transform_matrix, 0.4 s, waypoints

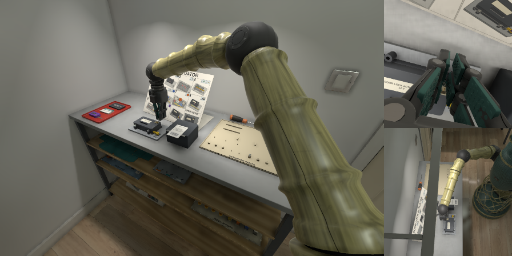R 913 17 67, 0 -1 -100, -64 -77 0, 8. Base. Camera 138 -16 490, 82 -15 -55, -17 -98 0
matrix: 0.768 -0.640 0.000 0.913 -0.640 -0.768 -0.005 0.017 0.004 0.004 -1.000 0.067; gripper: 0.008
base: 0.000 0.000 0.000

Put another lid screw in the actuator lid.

matrix: 0.768 -0.640 0.002 0.913 -0.640 -0.768 -0.005 0.016 0.004 0.003 -1.000 0.065; gripper: 0.000
